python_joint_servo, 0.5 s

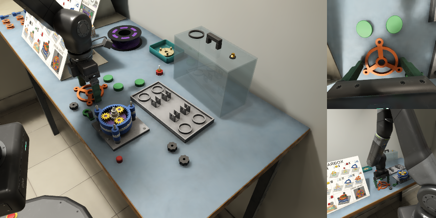R joints -41 35 111 0 34 19, 381 191 17, -1 0 -100, 35 -94 0, 100. Torso joints 458. Base. Camera 407 -542 567, 22 70 -68, 95 -31 -1
arm.servo_j([-0.707, 0.619, 1.931, 0.009, 0.594, 0.340])
arm.gripper.move(0.100)
torso.move(0.458)
base.move(0.000, 0.000, 0.000)

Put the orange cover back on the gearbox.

arm.servo_j([-0.711, 0.626, 1.937, -0.004, 0.577, 0.345])
arm.gripper.move(0.060)
